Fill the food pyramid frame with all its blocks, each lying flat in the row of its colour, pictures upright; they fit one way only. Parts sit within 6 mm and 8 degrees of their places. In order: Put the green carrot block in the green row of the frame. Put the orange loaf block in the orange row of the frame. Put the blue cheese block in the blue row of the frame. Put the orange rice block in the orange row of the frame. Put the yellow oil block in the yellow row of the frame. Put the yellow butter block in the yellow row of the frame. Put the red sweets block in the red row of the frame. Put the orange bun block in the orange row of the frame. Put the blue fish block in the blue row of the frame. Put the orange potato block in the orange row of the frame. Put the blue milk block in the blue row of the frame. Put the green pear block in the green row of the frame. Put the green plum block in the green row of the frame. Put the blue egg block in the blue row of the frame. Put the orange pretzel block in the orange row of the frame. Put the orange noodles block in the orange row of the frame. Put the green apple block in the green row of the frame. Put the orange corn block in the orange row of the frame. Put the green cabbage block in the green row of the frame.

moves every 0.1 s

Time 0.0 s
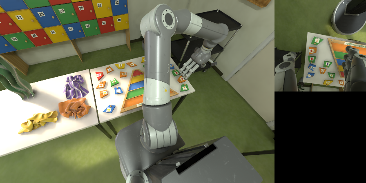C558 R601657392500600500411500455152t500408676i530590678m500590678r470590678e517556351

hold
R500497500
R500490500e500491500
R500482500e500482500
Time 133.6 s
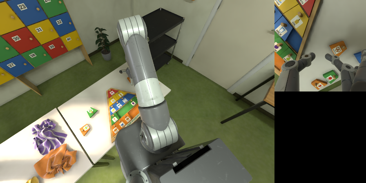C558 R486713411495600501499499600031t500472676i530625656m500526678r470623658e494563352

R501500533501549501500
R500500532501548501500r500502498
R500500532501548501500r500503497
R500500534501549501500
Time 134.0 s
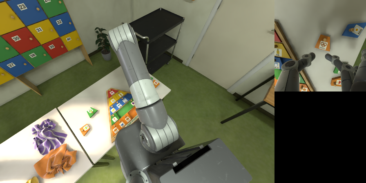C558 R487713426496600504568500573031t500472676i530625656m500526678r470621660e485572354

R500500534502549501500r500505496
R500500533502549500500
R500500533502549500500r500503497
R500500533502548500500
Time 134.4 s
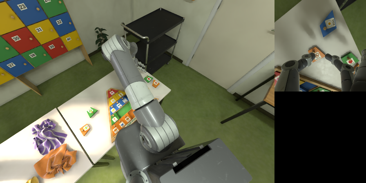C558 R487713441500600507600499506031t500472676i530625656m500526678r470625657e476585356

R500500532502546500500
R500500532502546500500
R499500531502545500500
R500502529502542499500
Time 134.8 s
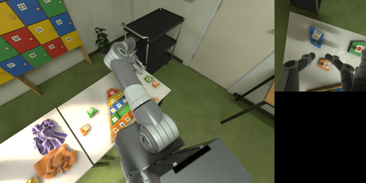C558 R487713454506600507580499440031t500472676i530625656m500526678r470625657e473602359

R500503528502540499500
R500507521502531500500
R501513513501518500500
R501514506501508500500
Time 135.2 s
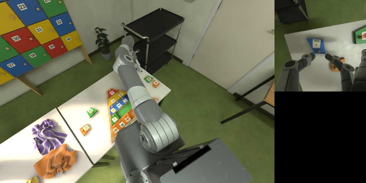C558 R487717462510599504550499414031t500472676i530625656m500526678r470625657e481618364

R500513502
R499507501
R500503500
hold
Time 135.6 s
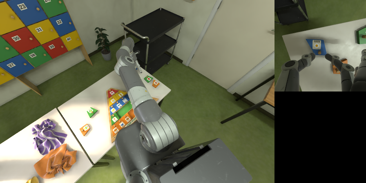C558 R487720462509599505550500413031t500472676i530625656m500526678r470625657e482621365

hold
R500500500m500499500
R500505501t500505500m500495500
R501510501
R501514501m500495500
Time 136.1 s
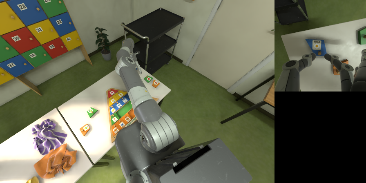C558 R487722462509599505550500413025t500475676i530625656m500523678r470625657e483623365

R500513501t500505500m500495500
R501511500t500504500m500495500
R500506500t500504500m500495500
R500502500t500504500m500495500
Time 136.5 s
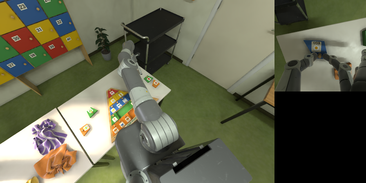C558 R487727463509599505550500413015t500479676i530625656m500517678r470625657e485627365

Rt500504500m500495500
R500500500t500504500m500494500
Rt500503499i500499501m500493497r500499501
Rt500511495i500494505m500481491r500494505
Rt500519491i500493506m500471484r500493506
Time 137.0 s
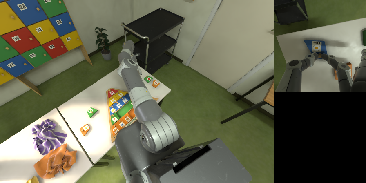C558 R487727463509599505550500413008t500482676i530624658m500513678r470623658e485627366

Rt500521490i500503498m500469483r500503497
R500500500m500469483
hold
Rt500519491
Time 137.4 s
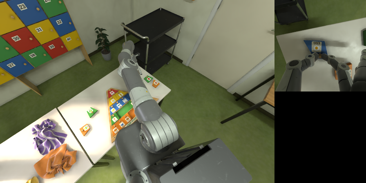C558 R487727463509599505550500413007t500483675i530626656m500513678r470625656e485627366

hold
hold
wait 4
R500493500
R500485500
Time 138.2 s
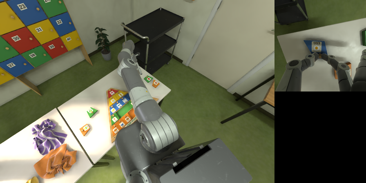C558 R487726463509599505550500413007t500483675i530626656m500513678r470626655e485626365

R499476498500497500500
R499472494500491500500
R499475488500478500500
R498482480500467500500
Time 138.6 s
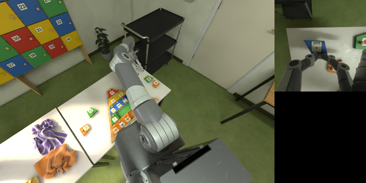C558 R486715459507599508569501428007t500483675i530626656m500513678r470626655e477613363

R497490475499460499500e481459485
R497496474499457499500e488464487
R497500474499455499500
R497500473499453500500
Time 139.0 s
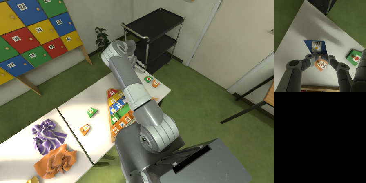C558 R485713448502599511599500487007t500483675i530626656m500513678r470626655e472595357

R497499472499452500500
R497499472500452500500
R497500472500451500500
R497500472499451500500
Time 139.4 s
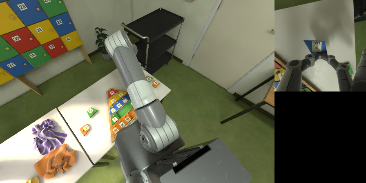C558 R483713435494599510581499558007t500483675i530626656m500513678r470626655e480580356

R497499472499451500500
R497499472499451500500
R497499472500451500500
R497500473500451500500
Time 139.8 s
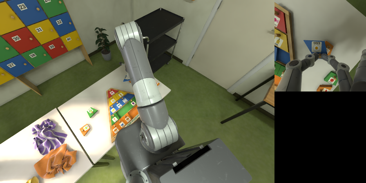C558 R482713423490599504519498598007t500483675i530626656m500513678r470626655e490570356

R496500473499451500500
R496500473499451500500
R496500472499451500500
R497500472499451500500
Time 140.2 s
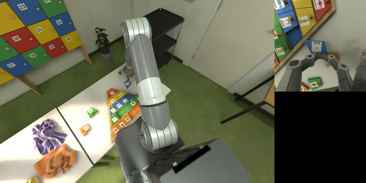C558 R480713412490599497454498589007t500483675i530626656m500513678r470626655e499566355

R496500472499451500500
R496499473499452500500
R496500472499452500500
R496500472500451500500
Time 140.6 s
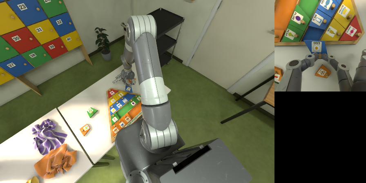C558 R478713398496599490403499523007t500483675i530626656m500513678r470626655e503563354

R495500472500451500500
R495500472499452500500
R496501473499454500500
R497502476500457500500
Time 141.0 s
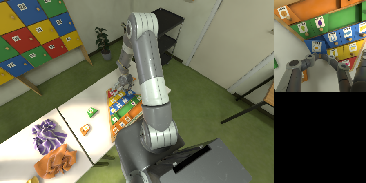C558 R476714386503599490412498452007t500483675i530626656m500513678r470626655e503560352

R497507481500468499500
R498514489500482499500
R499516495499492500500
R500514499
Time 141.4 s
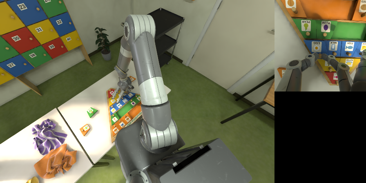C558 R476719381506599491428498431007t500483675i530626656m500513678r470626655e501562353

R500509500
hold
hold
hold
hold
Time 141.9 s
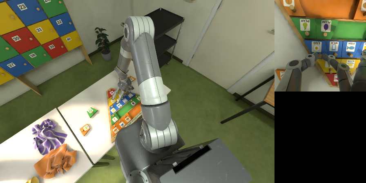C558 R476721382506599491427498431007t500483675i530626656m500513678r470626655e500564354

R501501499501500499500
R501501499502499499500
R500503500
R500504501
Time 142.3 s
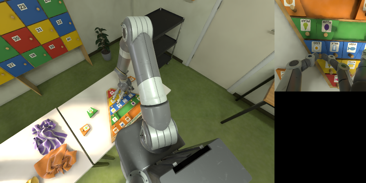C558 R476722382507599493428500431007t500483675i530626656m500513678r470626655e499564354

R500505500
R500505500
R500505500
R500505500
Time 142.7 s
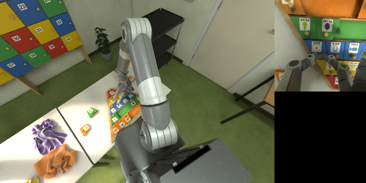C558 R476724382507599493428500431006t500483675i530626656m500513678r470626655e498565355

hold
hold
hold
R500502500t500515493m500475487
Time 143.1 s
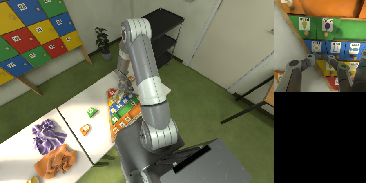C558 R476725382507599493428500431007t500483675i530626656m500513678r470626655e498566355

Rt500506498m500490496
R500502500t500499500m500501500
R500500499t500498500m500502500
R500495499t500497500m500503500
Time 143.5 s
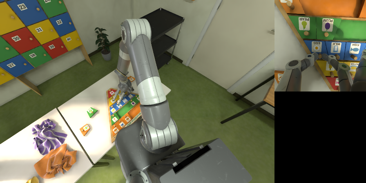C558 R476725382507599493428500431011t500481675i530626656m500515678r470626655e498566355

R500489501t500496500m500503500
R501481505t500490500i500499501m500511500r500499501
R501476512t500493500m500509500e508485491
R501479527501501501500m500507500
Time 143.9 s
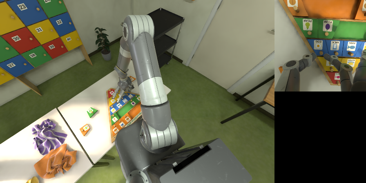C558 R476717384507600493428500431026t500474675i530626656m500523678r470626656e500561353

R502484543502502502500r500499501
R504492553502502502500
R505498558502502502500t500499501
R504500560502503502500
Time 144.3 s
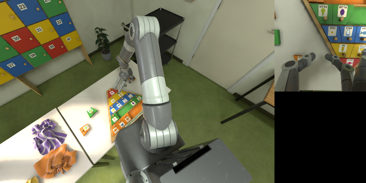C558 R477713406504600496426500433030t500473675i530625657m500526678r470625657e506566357

R504500559503503502500
R504502555503502502500
R503504548503501502500
R502509533503501502500
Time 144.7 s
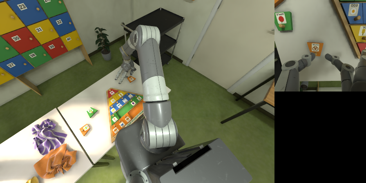C558 R479714430501600498424500435031t500472676i530625657m500526678r470625657e509579364

R501514517
R500514506
R499511501
R499506499
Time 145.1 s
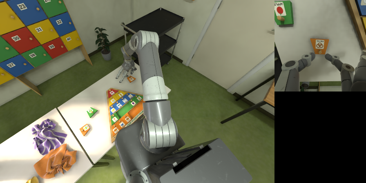C558 R479719435500600500423500436031t500472676i530625657m500526678r470625657e509585367

hold
R500500500
hold
R500501500t500505500m500496500
R500505500t500506500m500495500
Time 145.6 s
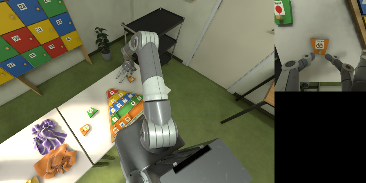C558 R479720435500600500423500436029t500473676i530625657m500525678r470625657e509585367

R500509500t500506500m500495500
R500513500t500506500m500495500
R500514501t500506500m500495500
R500511501t500506500m500495500
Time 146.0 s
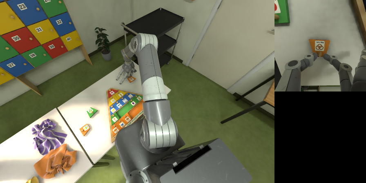C558 R479725435500600500423500436016t500480676i530625657m500519678r470625657e509589368

R500507500t500506500m500495500
Rt500506500m500495500
Rt500504498i500499501m500494497r500499501
Rt500511494i500496504m500481491r500495505
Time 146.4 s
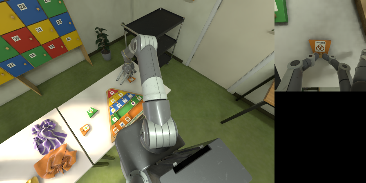C558 R479727435500600500423500436009t500484676i530625657m500516678r470624657e509590368

Rt500519490i500492507m500470484r500493506
Rt500521490i500492507m500468484r500493506
Ri500492506m500469484r500492506
R500499500i500491506r500492506
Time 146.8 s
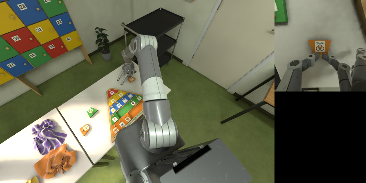C558 R479727435500600500423500436007t500485675i530615665m500515677r470615665e509590368

R500493500i500492505r500492506
R500485499i500492505r500492505
R501477495i500492505r500492505
R501473488i500492505r500493504
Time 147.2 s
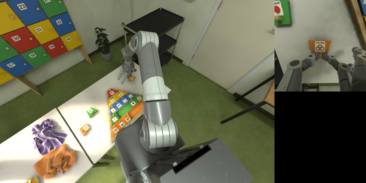C558 R480719433500600501423500436007t500485675i530605671m500515677r470606671e509585367

R501475473i500492504r500493504
R502482456499499500500
R503490445i500496502r500496502
R504497440499499500500i500496502r500497501
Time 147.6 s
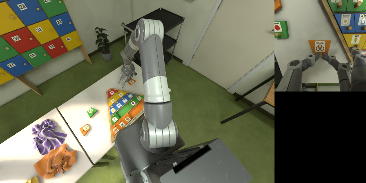C558 R480713413500600501424500435007t500485675i530598675m500515677r470600675e511569360

R504500439
R504500439499499500500i500497501r500497501
R504500439499499500500r500496501
R505500438499499500500
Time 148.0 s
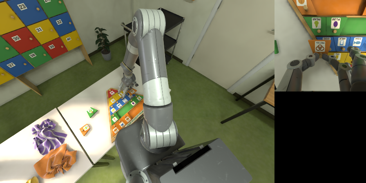C558 R482713386499600501425500434007t500485675i530594676m500515677r470595676e509557351

R504500438498498500500
R504500439
R504500439499499500500
R504500440
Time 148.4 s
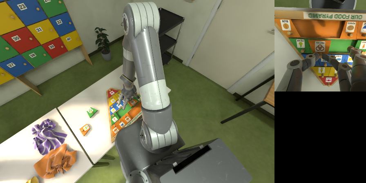C558 R484713359499600500426499432007t500485675i530594676m500515677r470594676e502549342

R504501443499499500500
R503504451
R502510467
R501515482499499499500
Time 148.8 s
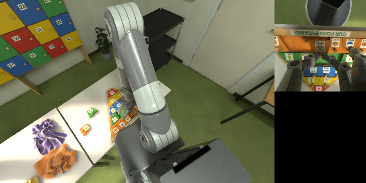C558 R485716341499600499427499432007t500485675i530594676m500515677r470594676e489547336

R501516493
R500513499
R500507500
hold
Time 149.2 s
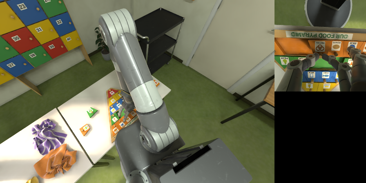C558 R485721340500600499427499431007t500485675i530594676m500515677r470594676e484553339

hold
hold
R501500501501502499500
R501501502502503499500
R500503501
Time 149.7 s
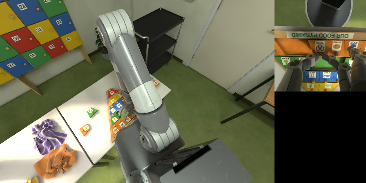C558 R486721340500600500426500433007t500485675i530594676m500515677r470594676e482553338

R500505500
R500506500
R500505500
R500505500
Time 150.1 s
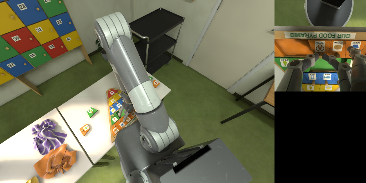C558 R486723340500600500426501433007t500485675i530594676m500515677r470594676e480555339

R500505500
hold
R499501499
hold
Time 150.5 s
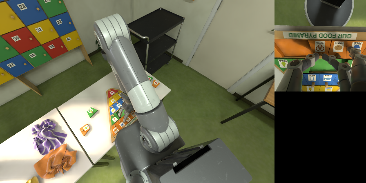C558 R485725340500600500426501433007t500485675i530594676m500515677r470594676e478557339

R500500500
hold
hold
hold
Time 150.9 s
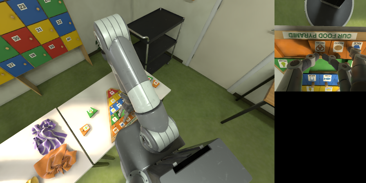C558 R485725340500600500426501433007t500485675i530594676m500515677r470594676e478557339

Re491501495
hold
Re488501493
hold
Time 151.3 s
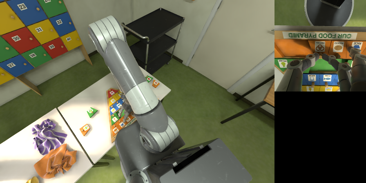C558 R485725340500600500426500433007t500485675i530594676m500515677r470594676e474557337

Re488502492
Re485502490
Re485503489
Re485503489
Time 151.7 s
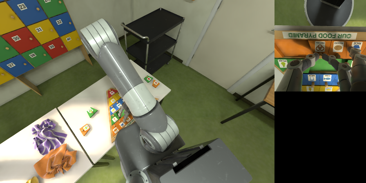C558 R485725340500600500426500433007t500485675i530594676m500515677r470594676e469558334

Re483504489
R500500500501500499500e482505487
Re480506485
R500500500500500500500t500515494m500476489e480507485
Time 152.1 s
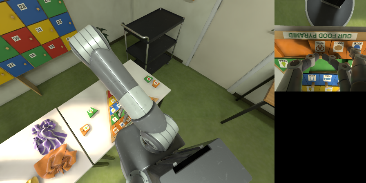C558 R485725340501600501426501433007t500485675i530594676m500515677r470594676e462560328

Rt500505498m500491497e487506490
R500501500t500499500m500501500
Rt500498500m500502500
R500500500t500497500m500503500
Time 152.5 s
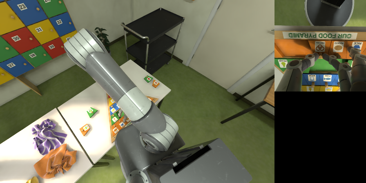C558 R485725340501600501426501433011t500483676i530594676m500517678r470594676e458562326

R500495500t500496500m500503500
R501488501t500489500i500515492m500509500r500514493
R504481504500498500500t500491500i500520489m500507500r500517491
R507477508500494500500i500522486r500521488
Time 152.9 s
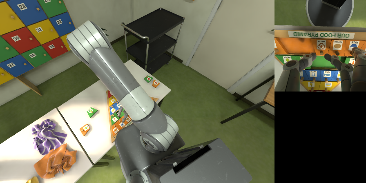C558 R487719342501600501427501431027t500474676i530610668m500524678r470607669e463556325

R516479520500486500500i500515489r500515490
R526485533500478500500i500511491r500512491
R533492541499473500500r500509493
R536498544499470500500i500504497
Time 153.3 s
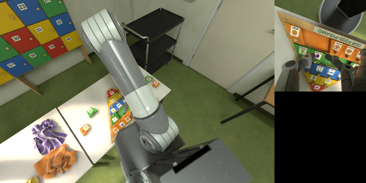C558 R498713356500600500456500410030t500473676i530623658m500525678r470623658e474550330

R536500545500469500500
R536500546501469499500i500501499
R537500546501470499500
R537500546500470500500
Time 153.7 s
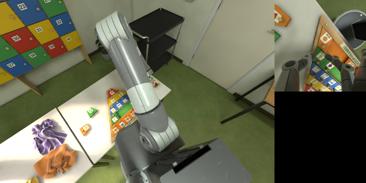C558 R515713376500600500502500400030t500472676i530624657m500525678r470625657e481556341

R537500546500470500500
R536500546501470500500
R536500545501469500500
R535500544501470500500
